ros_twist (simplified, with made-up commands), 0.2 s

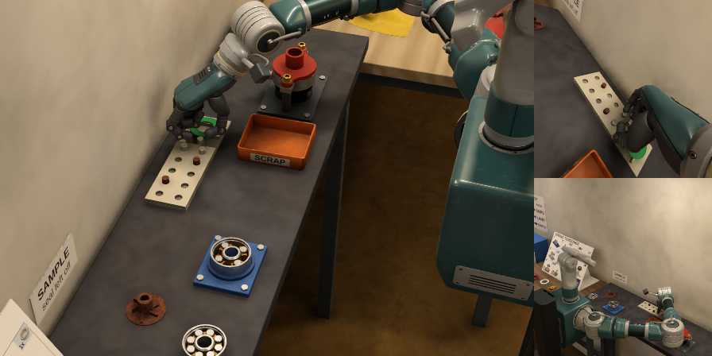R 556 -144 38, -1 12 -99, 86 51 5, 10, tips 18 29 106, 18 65 108, 6 43 74, -10 40 66, -21 39 59. Camera 81 957 1025, 22 -71 -67, -95 -31 1

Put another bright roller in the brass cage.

twist: {linear: {x: -0.010, y: 0.003, z: -0.033}, angular: {x: 0.00, y: 0.00, z: 0.00}}
gripper: {position: 0.010}
thumb: {thumb_x: 0.000, thumb_y: 0.000, thumb_z: 0.000}
index: {index_x: 0.000, index_y: 0.000, index_z: 0.000}
middle: {middle_x: 0.000, middle_y: 0.000, middle_z: 0.000}
ring: {ring_x: 0.000, ring_y: 0.000, ring_z: 0.000}
little: {little_x: 0.000, little_y: 0.000, little_z: 0.000}
